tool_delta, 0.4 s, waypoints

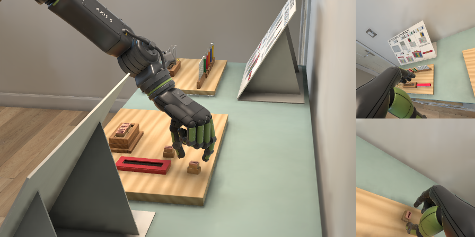R 30 467 1100, 4 100 -3, 91 -4 -42, 22, tips 15 21 124, 15 73 125, 6 43 74, -10 40 66, -21 39 59. L -179 218 1638, 0 100 0, -93 0 -36, 96, tips 15 12 123, 21 -106 124, 4 -106 125, -13 -107 122, -28 -104 102. Base. Camera 530, 0 34 94, 100 0 0

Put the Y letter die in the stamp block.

R502501505500500500495t500505500i500495500m500500500r500500499l501500500 L500500500 B500500500
